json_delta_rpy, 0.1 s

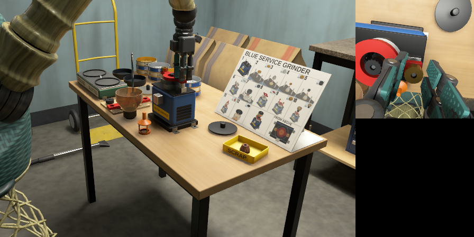R 732 -157 218, 0 0 -100, -32 -95 0, 33. Base. Camera -153 -1059 611, 63 66 -41, 73 -68 2

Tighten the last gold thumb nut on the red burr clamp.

{"arm": {"position": {"x": 0.4, "y": -0.2, "z": 0.5}, "rotation": {"roll": -0.2, "pitch": -0.2, "yaw": 12.5}}}
